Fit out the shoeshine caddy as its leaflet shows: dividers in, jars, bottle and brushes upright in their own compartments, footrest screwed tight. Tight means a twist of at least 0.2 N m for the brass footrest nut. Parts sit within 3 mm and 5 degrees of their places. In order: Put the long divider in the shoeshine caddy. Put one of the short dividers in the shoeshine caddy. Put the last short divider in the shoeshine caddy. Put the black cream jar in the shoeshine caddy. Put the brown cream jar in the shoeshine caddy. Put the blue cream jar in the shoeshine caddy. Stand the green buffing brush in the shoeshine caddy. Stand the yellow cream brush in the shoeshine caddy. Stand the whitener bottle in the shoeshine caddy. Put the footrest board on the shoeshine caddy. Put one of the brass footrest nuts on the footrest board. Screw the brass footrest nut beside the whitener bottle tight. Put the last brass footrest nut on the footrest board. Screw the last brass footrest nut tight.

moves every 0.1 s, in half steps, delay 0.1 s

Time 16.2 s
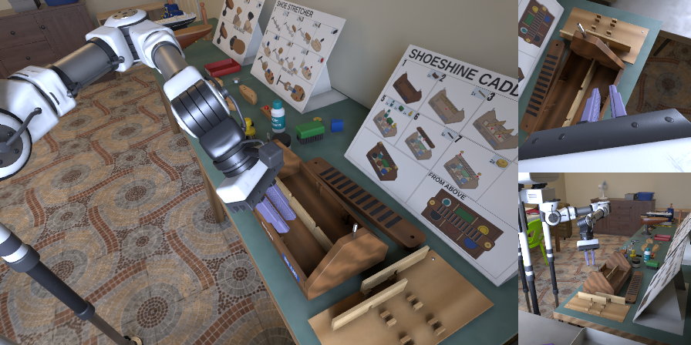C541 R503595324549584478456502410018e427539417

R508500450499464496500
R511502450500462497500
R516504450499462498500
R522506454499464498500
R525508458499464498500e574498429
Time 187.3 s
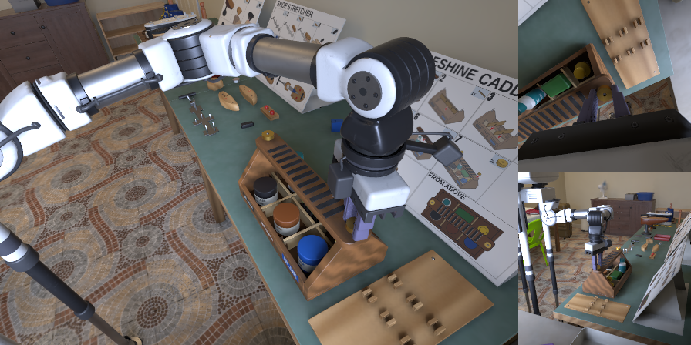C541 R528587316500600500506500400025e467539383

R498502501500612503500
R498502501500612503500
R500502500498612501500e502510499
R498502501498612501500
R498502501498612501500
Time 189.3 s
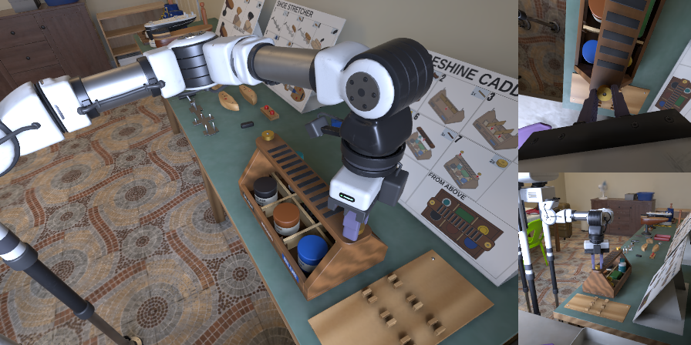C541 R528588316500600500562500578024e468544383

hold
R500500500500500500500
hold
hold
hold
R500500500500500500511
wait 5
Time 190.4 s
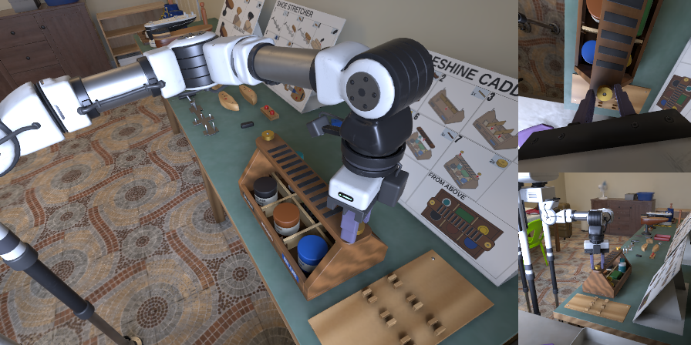C541 R528588316500600500563500577035e468544383

R500500500501482502500
R498500501501442502500
R498502501502408499500
R498502501502394499500
R498500501500392500500
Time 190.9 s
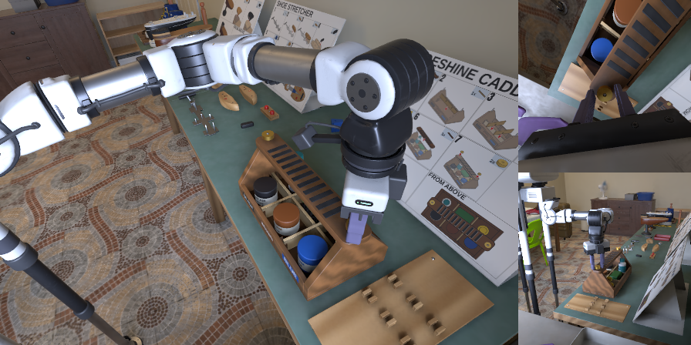C541 R528588316500600500522500598035e468543383

R500500500500392500500
R500500500502392499500e500504500
R500500500502392499500
R500500500502394499500
R500500500500394500500
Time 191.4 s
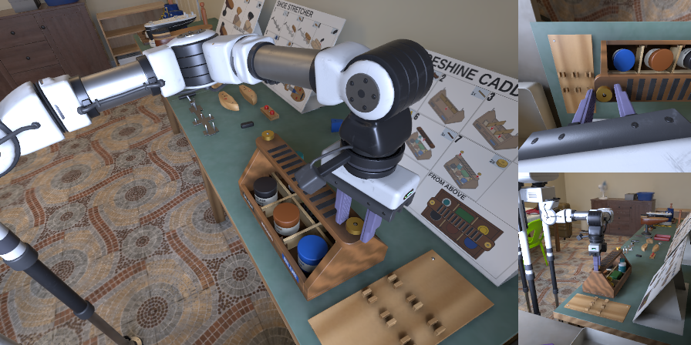C541 R527588316499600500430499572035e468543383

R500500500500392500500
R501500502502392499500
R500500500502392499500
R499500498502392499500e500502500
R500500500500392500500
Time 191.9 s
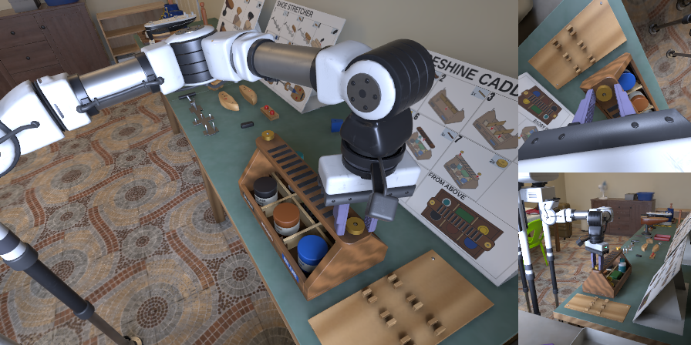C541 R527588316499600501402499482035e468542383

R500500500499394498500
R500500500502394499500
R500500500502392499500
R502500499502392499500
R500500500502392499500
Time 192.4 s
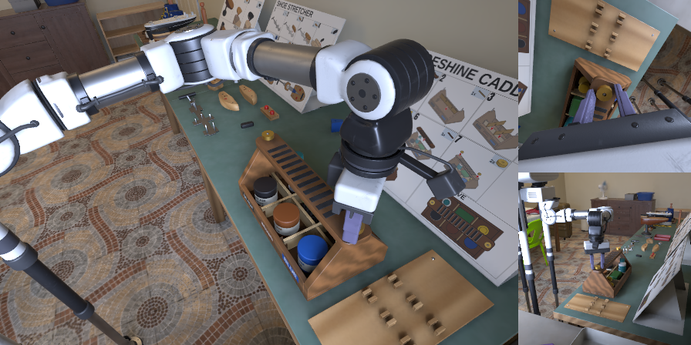C541 R528588316499600500460500408035e468541383

R500500500502392499500e500502500
R500500500502392499500
R500500500500394500500
R500500500500394500500
R500500500502392499500
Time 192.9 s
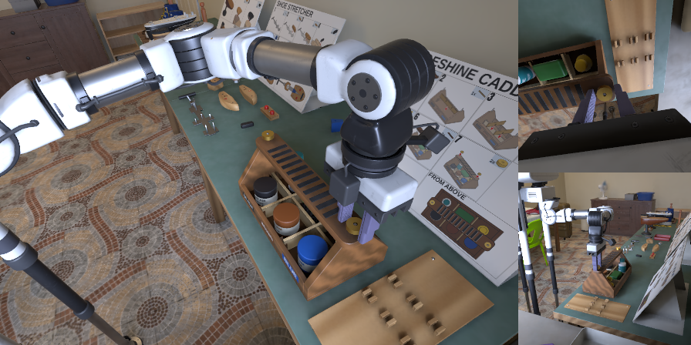C541 R528588316499600500554500416035e468540383

R500500500502392499500
R500500500502392499500
R500500500502392499500
R500500500500410500500e500500500
R500500500500450500500
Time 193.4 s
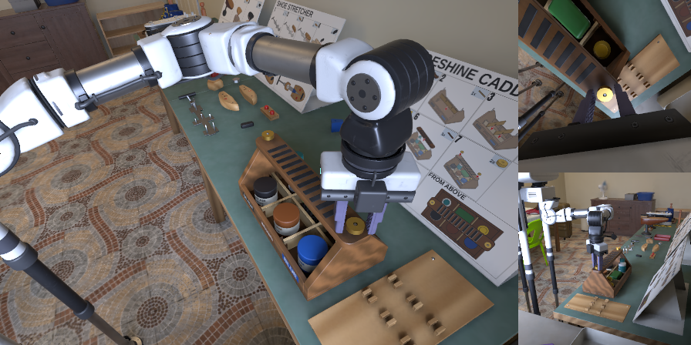C541 R528588316499600500600501497035e467538383

hold
R500500500500498500500
hold
hold
R500500500500500500465
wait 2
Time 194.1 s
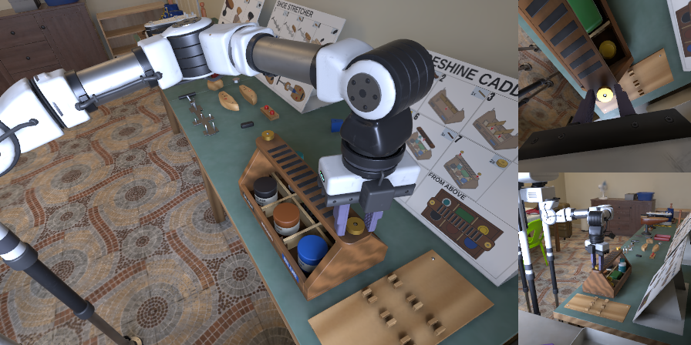C541 R528588316499600500599501511035e467538383

hold
hold
hold
R500500500500518500500
R499500498500558500500
R499500498500590500500
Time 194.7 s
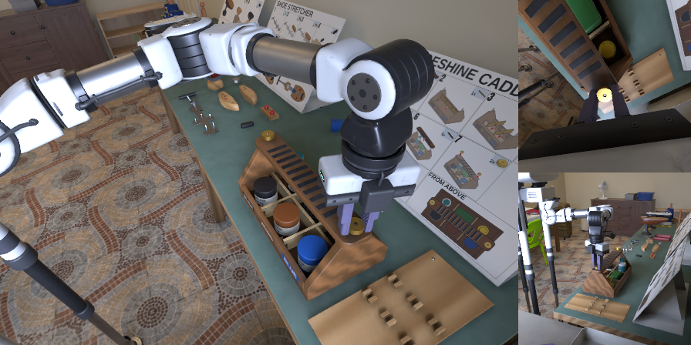C541 R528588316499600500600501507024e467538383

R499500498498604501500
R499500498498608501500
R497500500498608501500e502510499
R497500500498608501500
R497500500500608503500
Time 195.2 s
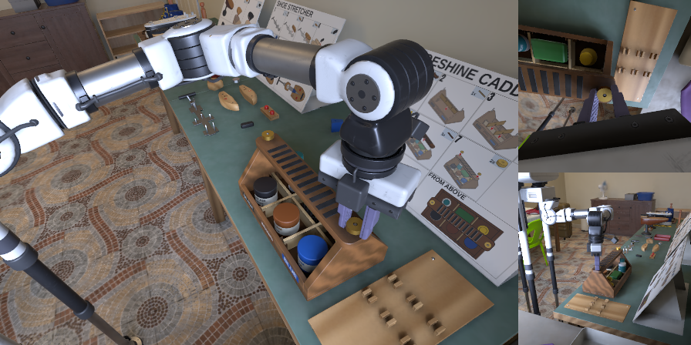C541 R528588316500600500567500426024e467539383

R497500500500608503500
R497500500500608503500
R497500500500608503500
R497500500500608503500e503508497
R498500501500608503500
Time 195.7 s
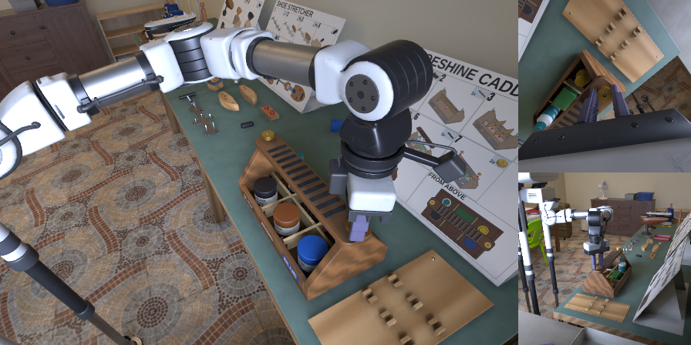C541 R528588316500600500476500403024e467540383

R498500501500608503500
R498500501500608503500
R498500501500608503500
R498500501500608503500e500508500
R498500501500608503500
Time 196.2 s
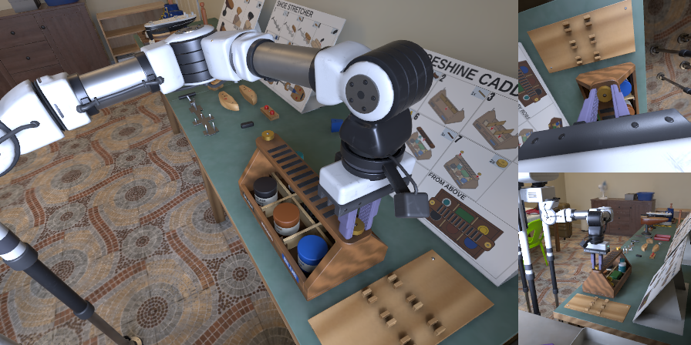C541 R528588316500600500406500467024e468541383

R498500501500608503500
R498500501500606503500
R498500501500606503500
R498500501500608503500e502506499
R500500503500608503500
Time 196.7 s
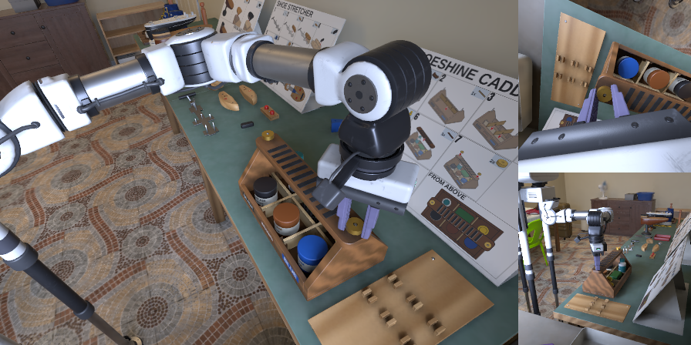C541 R528588316500600500420500560024e467542383

R498500501500608503500
R500500500501608502500
R500500500501608502500e503504495
R500500500501608502500
R500500500501608502500
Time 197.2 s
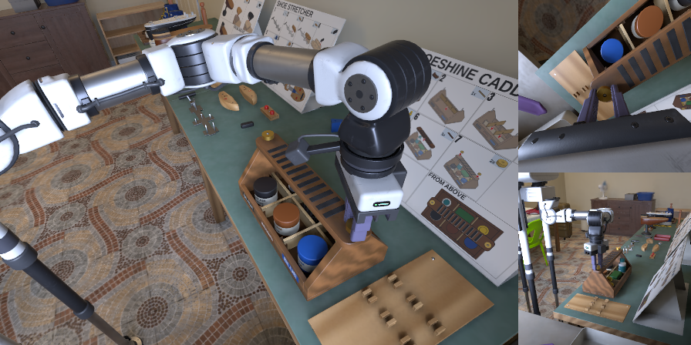C541 R528588316500600500505500600024e468543383

R500500500501590502500
R500500500501550502500
hold
hold
R500500500500500500511
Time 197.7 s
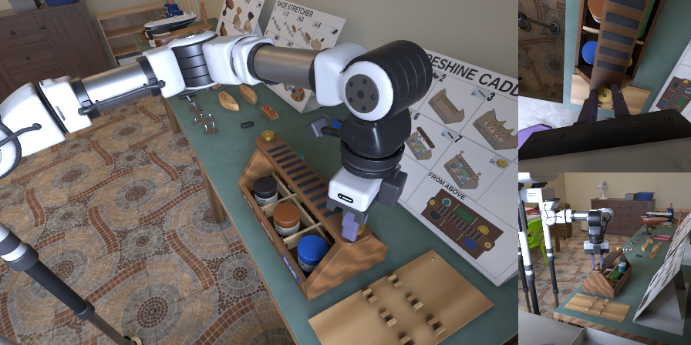C541 R528588316500600500562500578024e468544383

hold
hold
hold
hold
hold
R500500500500498500500
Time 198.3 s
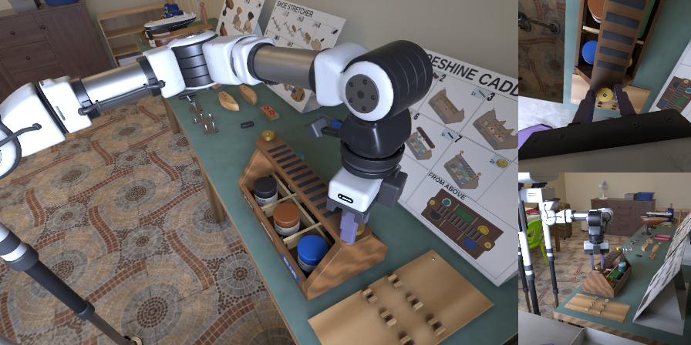C541 R528588316500600500562500578035e468544383

R500500500500466500500
R500500500500424500500
R500500500500398500500e502504499
R500500500502392499500
R500500500502392499500
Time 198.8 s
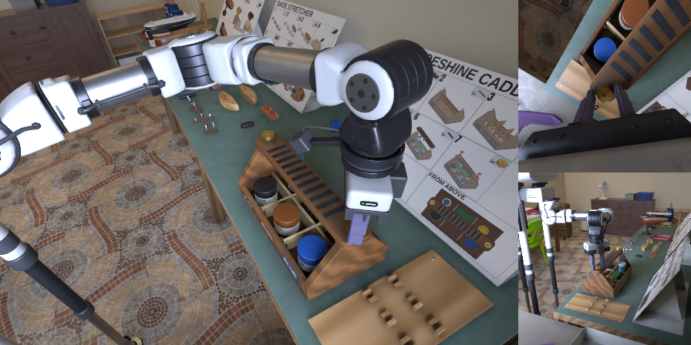C541 R528588316500600500511500599035e468544383

R500500500500392500500
R500500500500392500500
R500500500500394500500
R500500500502394499500
R501500502502392499500e500502500
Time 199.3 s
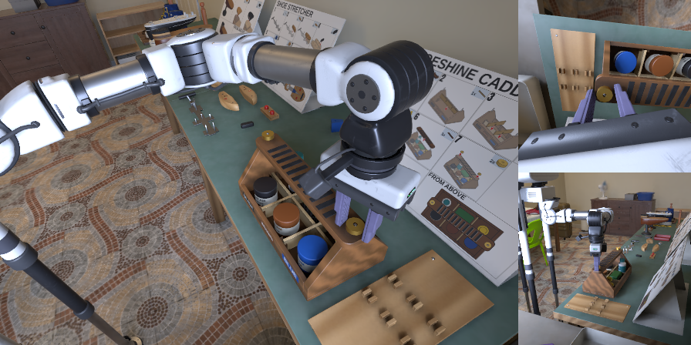C541 R528588316499600500424500565035e468543383

R500500500500392500500
R500500500500392500500
R500500500502392499500
R500500500502392499500
R500500500502394499500
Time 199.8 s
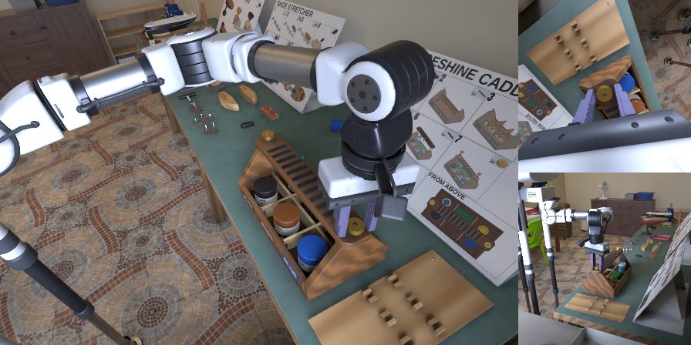C541 R528588316499600500404499472035e468542383

R500500500500394500500
R500500500500392500500e500502500
R500500500502392499500
R500500500502392499500
R500500500502392499500
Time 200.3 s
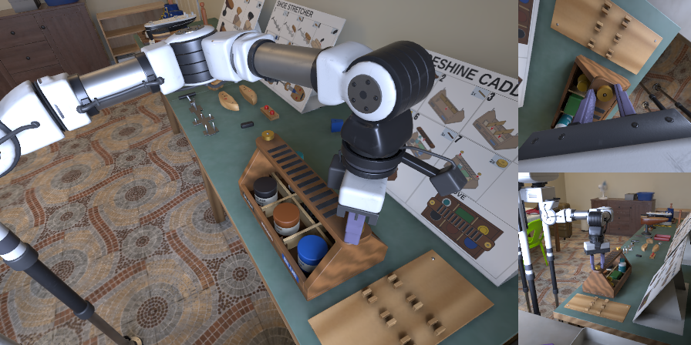C541 R528588316499600500469500405035e468542383

R500500500502392499500
R500500500502394499500e500498500
R500500500502394499500
R500500500502392499500
R500500500502392499500
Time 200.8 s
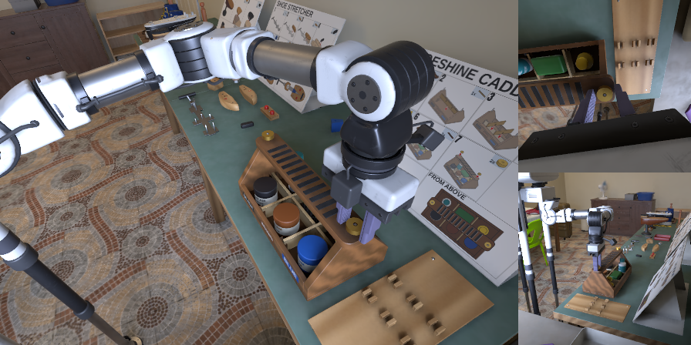C541 R528588316499600500562501422035e468540383

R500500500500392500500e500498500
R500500500500392500500
R500500500502396499500
R500500500502428499500
hold
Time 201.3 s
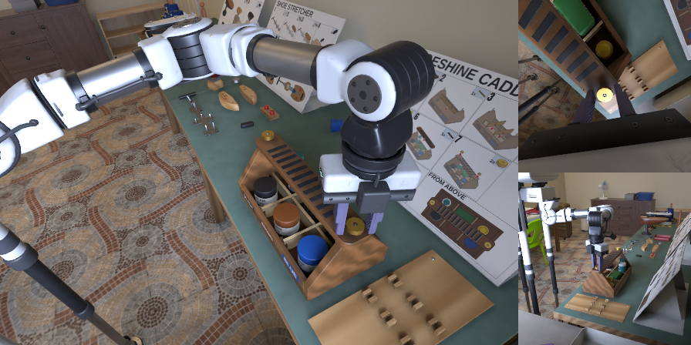C541 R528588316499600500600501505035e467539383

R500500500500494500500
hold
hold
R500500500500500500465
hold
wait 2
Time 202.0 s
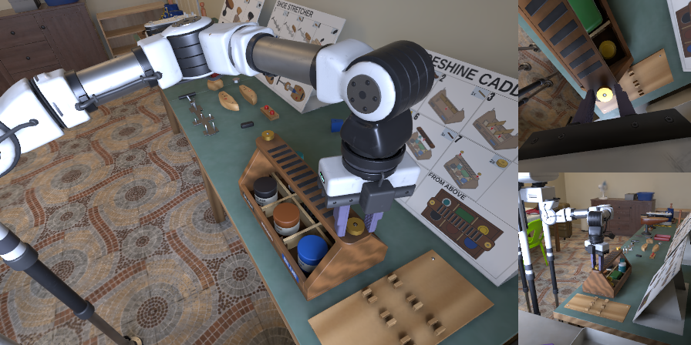C541 R528588316499600500599501512035e467538383

hold
hold
R498500501500504500500
R498500501500536500500
R500500500498578501500e502510499
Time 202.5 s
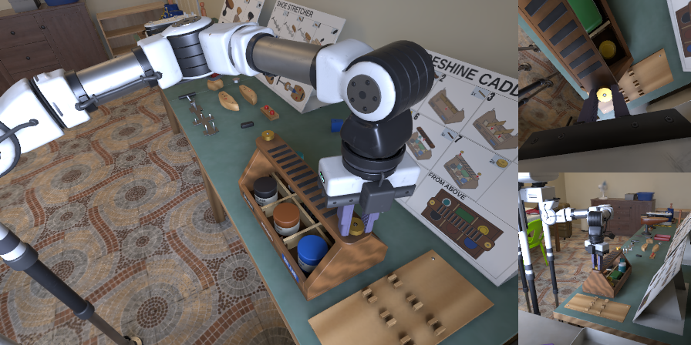C541 R528588316499600500599501511024e467538383

R500500500498602501500
R500500500498606501500
R498500501498606501500
R498500501498608501500
R498500501500608503500
